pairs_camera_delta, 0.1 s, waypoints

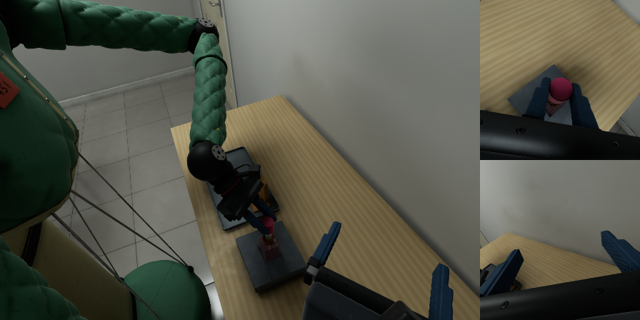R 179 116 329, 56 -49 67, 83 29 -48, 110. L 65 152 626, 66 72 22, -52 65 -56, 28. Camera 739, -11 -70 -70

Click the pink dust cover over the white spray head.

R: position x=+0 y=+0 z=+0 rotation rx=+0.0 ry=+0.0 rz=-0.1 | L: position x=+1 y=+8 z=+9 grip=-28
